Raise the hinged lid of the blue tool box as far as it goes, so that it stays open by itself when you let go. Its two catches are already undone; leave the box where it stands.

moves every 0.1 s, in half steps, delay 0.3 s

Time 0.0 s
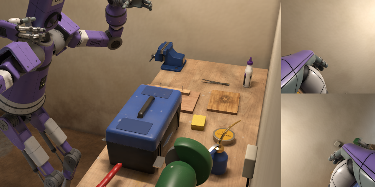C530 R407609568587506549548511413096t515488623i521606624m504606625r487607622e341672536 L495623670504505400401511497096t515512623i521394624m504394625r487393622e459694744

hold
R512506498496500500500t500505501i500495501m500495500r500495500
R530516493488498498500
R554532491480496497500i500495501m500495500r500495500
R574546488472494495500t500505500i500496500m500495500r500495500
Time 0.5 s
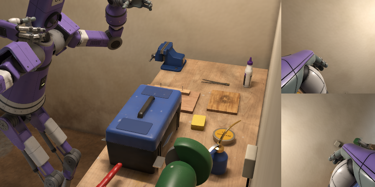C530 R407609567587506549548511413096t515488623i521605624m504606625r487607622e341672536 L495623670504505400401511497096t515512623i521394624m504394625r487393622e459694744

R584556490466494493500t500505501m500499500
R584560494466494493500t500515502i500493501m500497500
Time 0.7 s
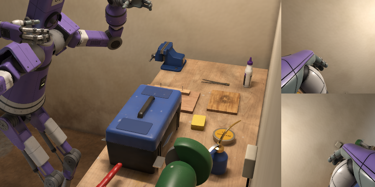C530 R411611567586509550549506413094t515492624i521601625m504602625r488602622e342673536 L495623670504505400401511497096t515512623i521394624m504394625r487393622e459694744

R578564498466494493500t500504501i500499500
R574568500466494495500t500497499i500501500
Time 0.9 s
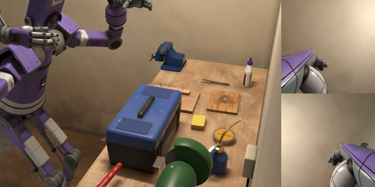C530 R420617565585513551552494415089t515495624i521598626m504599625r488599622e345679536 L495623670504505400401511497096t515512623i521394624m504394625r487393622e459694744

R574572504466494495500
R570572510466492493500t500495499
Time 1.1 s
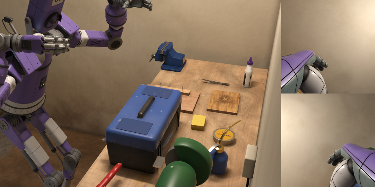C530 R431626565584519551554479418078t515504626i521594626m504598625r488598622e350689537 L495623670504505400401511497096t515512623i521394624m504394625r487393622e459694744

R566576514466492493500
R560576516466494495500
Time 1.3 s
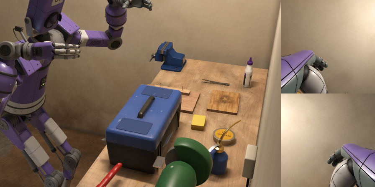C530 R437632565583523550555470422083t515499625i521596626m504598625r488598622e352693537 L495623670504505400401511497096t515512623i521394624m504394625r487393622e459694744

R559580518466494495500
R555582521466494493500
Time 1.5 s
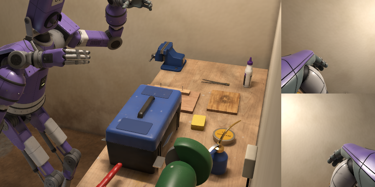C530 R445640566582527549557459429086t515496624i521597626m504597625r488598622e353699539 L495623670504505400401511497096t515512623i521394624m504394625r487393622e459694744

R551582525466494493500
R549584529466494495500
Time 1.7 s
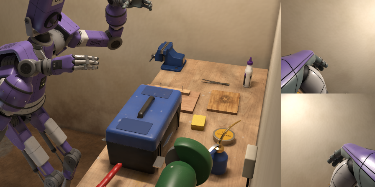C530 R452649568582532547557448436086t515496624i521597626m504597625r488598622e354704542 L495623670504505400401511497096t515512623i521394624m504394625r487393622e459694744

R545586531466494495500
R543588535466494495500
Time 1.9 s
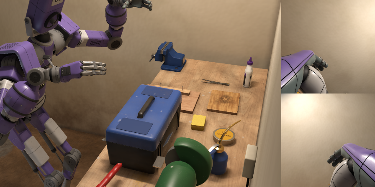C530 R458658570582536545557439445086t515496624i521597626m504597625r488598622e354709544 L495623670504505400401511497096t515512623i521394624m504394625r487393622e459694744

R539588537466492493500
R535590539466492493500
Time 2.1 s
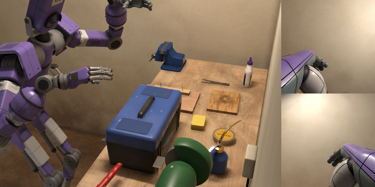C530 R463668573581541541557431455086t515496624i521597626m504597625r488598622e355713546 L495623670504505400401511497096t515512623i521394624m504394625r487393622e459694744

R531592541466494495500
R527588543466494495500
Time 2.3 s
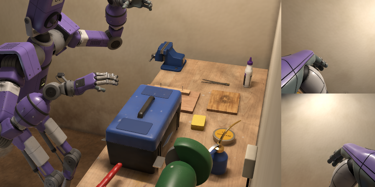C530 R467677577581544538556425466086t515496624i521597626m504597625r488598622e355716549 L495623670504505400401511497096t515512623i521394624m504394625r487393622e459694744

R521582541470494495500
R515572538474494497500
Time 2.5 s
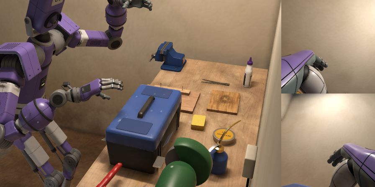C530 R472690582582547533555419481086t515496624i521597626m504597625r488598622e355721552 L495623670504505400401511497096t515512623i521394624m504394625r487393622e459694744

R511554530480496499500
R507534520486498498500
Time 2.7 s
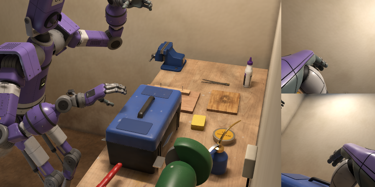C530 R475699587582549529553416492086t515496624i521597626m504597625r488598622e356724555 L495623670504505400401511497096t515512623i521394624m504394625r487393622e459694744

R504520510492498498500
R502508504
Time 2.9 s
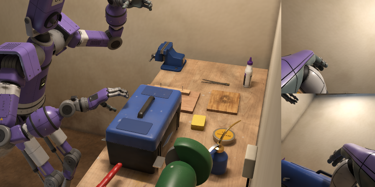C530 R476705590582551527553415499086t515496624i521597626m504597625r488598622e356725555 L495623670504505400401511497096t515512623i521394624m504394625r487393622e459694744

hold
hold
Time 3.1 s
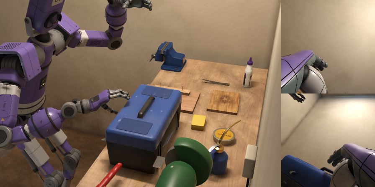C530 R476708592582551525552415503086t515496624i521597626m504597625r488598622e356726557 L495623670504505400401511497096t515512623i521394624m504394625r487393622e459694744

R510506494
R520512487500500502500
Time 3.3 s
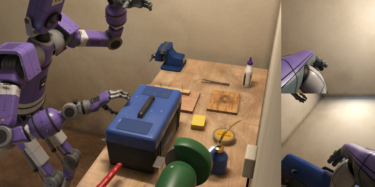C530 R476708592582551525552415504086t515496624i521597626m504597625r488598622e357726557 L495623670504505400401511497096t515512623i521394624m504394625r487393622e459694744

R528512487
R530510487
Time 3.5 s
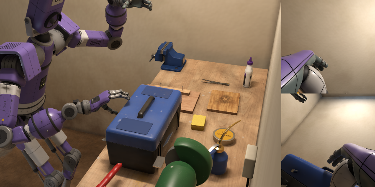C530 R477709591582551525552415504086t515496624i521597626m504597625r488598622e357726557 L495623670504504400401511497096t515512623i521394624m504394625r487393622e459694744

R528506489
R522502491
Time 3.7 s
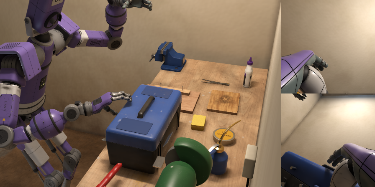C530 R480710590582552525553415504086t515496624i521597626m504597625r488598622e359725556 L495623670504505400401511497096t515512623i521394624m504394625r487393622e459694744

R512496496
R504490498
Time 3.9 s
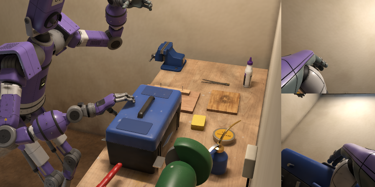C530 R483711588582552525553415504086t515496624i521597626m504597625r488598622e362725555 L495623670504505400401511497096t515512623i521394624m504394625r487393622e459694744

R500486500t499502500
R500482500
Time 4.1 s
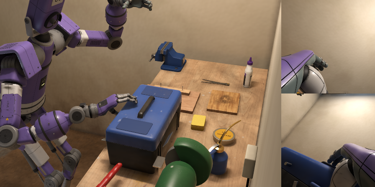C530 R485711588582552525553415504088t516495624i521597626m504597625r488598622e363724555 L495623670504505400401511497096t515512623i521394624m504394625r487393622e459694744

R500476500t499503501
R502468500t498504501
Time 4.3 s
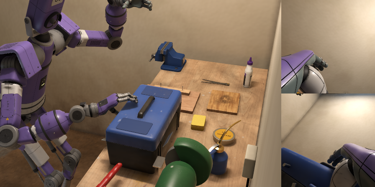C530 R485709588582552525553415503088t516494624i521597626m504597625r488598622e364724554 L495623670504505400401511497096t515512623i521394624m504394625r487393622e459694744

R502456498502500500500t498506501
R504448494506502502500t499508501
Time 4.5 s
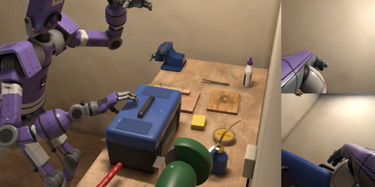C530 R485707588582552525553415503090t516493624i521597626m504597625r488598622e364723554 L495623670504505400401511497096t515512623i521394624m504394625r487393622e459694744

R510442490510506502500t499508501
R516436488514510502500
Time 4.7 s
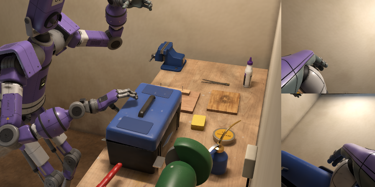C530 R485703588582552525553415503090t515493624i521597626m504597625r488598622e366722553 L495623670504505400401511497096t515512623i521394624m504394625r487393622e459694744

R522434481520514503500t498506501
R527434477522516505500
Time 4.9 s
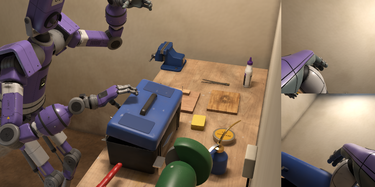C530 R486697587582551526554416499087t516495624i521597626m504597625r488598622e369721552 L495623670504504400401511497096t515512623i521394624m504394625r487393622e459694744

R535436475524516507500
R543440471524518511500
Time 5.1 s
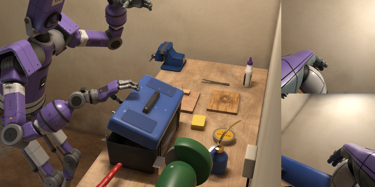C530 R488689585582551525554417489086t515496624i521597626m504597625r488598622e374722554 L495623670504504400401511497096t515512623i521394624m504394625r487393622e459694744

R551448469524518515500
R559458466523516519500
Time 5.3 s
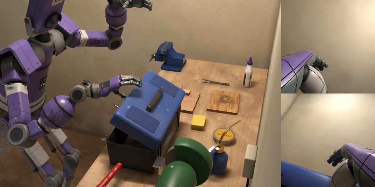C530 R492682582582551525556420479085t515497625i521597626m504597625r488598622e381722555 L495623670504505400401511497096t515512623i521394624m504394625r487393622e459694744

R563466466523516519500t499502500e585462520
R563472466523520519500
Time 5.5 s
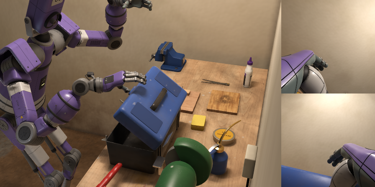C530 R497676579581553525558426467084t515498625i521597626m504597625r488598622e390719557 L495623670504505400401511497096t515512623i521394624m504394625r487393622e459694744

R563482468521520521500
R563488468519520524500t500501500
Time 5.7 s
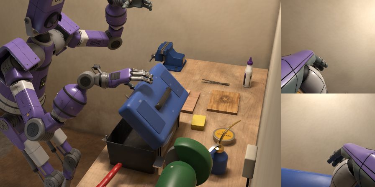C530 R504673575578557525562434458084t514499625i521597626m504597625r488598622e400715558 L495623670504505400401511497096t515512623i521394624m504394625r487393622e459694744

R561492468519518526500t501500500
R559496472517516526500t501499500
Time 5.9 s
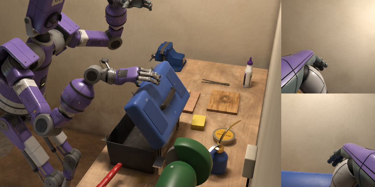C530 R511671571575561524564443448084t514499625i521597626m504597625r488598622e408710561 L495623670504505400401511497096t515512623i521394624m504394625r487393622e459694744

R557498474515514526500t501498500
R553498477513512526500e542422511
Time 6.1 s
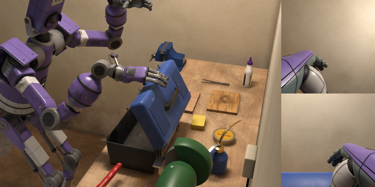C530 R517670568570567524565453440083t514499625i521597626m504597625r488598622e414704563 L495623670504505400401511497096t515512623i521394624m504394625r487393622e459694744

R545500479511508526500t500498500e532420507
R539502479509508524500e526422509
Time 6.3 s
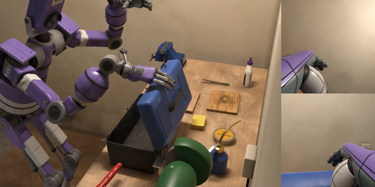C530 R522670566566571525566461435084t514499625i521597626m504597625r488598622e418700564 L495623670504505400401511497096t515512623i521394624m504394625r487393622e459694744

R536504483507506520500e524426513
R534504485506504516500e521432519
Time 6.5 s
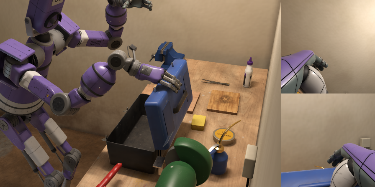C530 R527670563560576526566471431085t515497624i521597626m504597625r488598622e423691565 L495623670504505400401511497096t515512623i521394624m504394625r487393622e459694744

R532506485506504514500e521438527
R530508487504504512500e521440533
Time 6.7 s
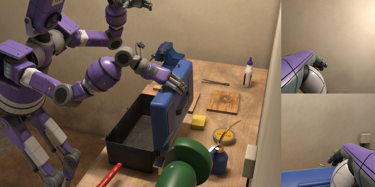C530 R532671561552581528567481428086t515496624i521597626m504597625r488598622e427678567 L495623670504505400401511497096t515512623i521394624m504394625r487393622e459694744

R526508491502502510500e519442538
R518504492502502508500e513444538
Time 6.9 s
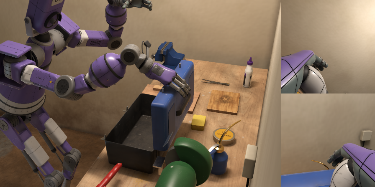C530 R535671560548583530567487427087t514496624i521597626m504597625r488598622e430671570 L495623670504504400401511497096t515512623i521394624m504394625r487393622e459694744

R514504492
R510502496500500502500
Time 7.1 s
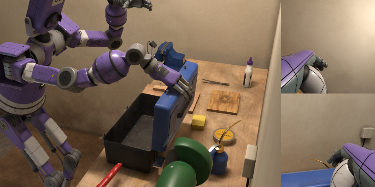C530 R538672559545584531567491426086t515496624i521597626m504597625r488598622e432665574 L495623670504505400401511497096t515512623i521394624m504394625r487393622e459694744

R504502498500500502500
hold
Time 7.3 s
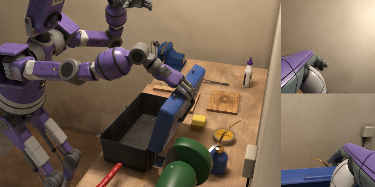C530 R539672558543585531567493426086t515496624i521597626m504597625r488598622e433659578 L495623670504504400401511497096t515512623i521394624m504394625r487393622e459694744

hold
hold
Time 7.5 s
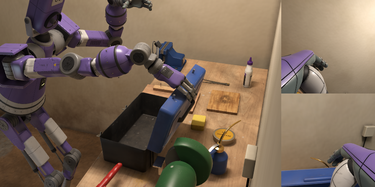C530 R540673558542585532567494426086t515496624i521597626m504597625r488598622e434657580 L495623670504504400401511497096t515512623i521394624m504394625r487393622e459694744

R500488498t501494499i500506499m500506500r500506500e501470522
R498474496500500498500t501492499i500509499m500509500r500507500e499458524
R492456496498496496500i500507499r500507500e494470504
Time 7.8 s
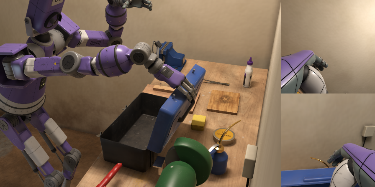C530 R540673557542585531567494426086t515496624i521597626m504597625r488598622e434656581 L495623670504505400401511497096t515512623i521394624m504394625r487393622e459694744

R488444488496494492500r500504500e491500472
R482432482496490486500e476530435
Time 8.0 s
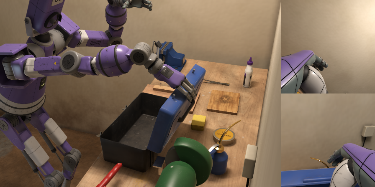C530 R540671557542585531567494426092t515493624i521601625m504600625r487601622e434651584 L495623670504505400401511497096t515512623i521394624m504394625r487393622e459694744

R469432481493486480500t500499500e468548415
R460446487491482476500e466562417
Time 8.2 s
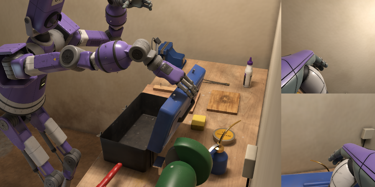C530 R539666557544584531568492427096t515489623i521606624m504606625r487605622e433650582 L495623670504504400401511497096t515512623i521394624m504394625r487393622e459694744

R452450487491482472500e458562421
R440470488493480474500e450566423
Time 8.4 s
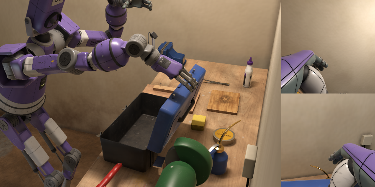C530 R537658554547582531570486430096t516488623i521606624m504606625r487607622e429655572 L496623670504505400401511497096t515512623i521394624m504394625r487393622e459694744

R428472488493480476500e440562430
R414480488493484478500e438560436
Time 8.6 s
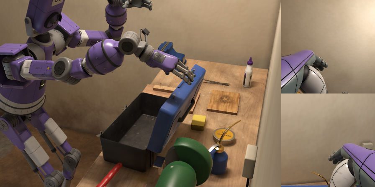C530 R532652553553579531573476436096t515487623i521606624m504606625r487607622e425662564 L495623670504504400401511497096t515512623i521394624m504394625r487393622e459694744

R408488492494486482500
R414494496496490488500
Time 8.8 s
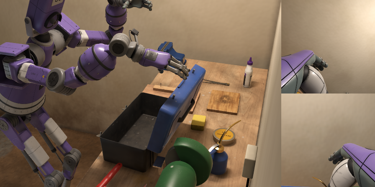C530 R525648552559574533574467442096t515488623i521605624m504606625r487607622e418669556 L495623670504504400401511497096t515512623i521394624m504394625r487393622e459694744

R424498498498492494500
R444500497
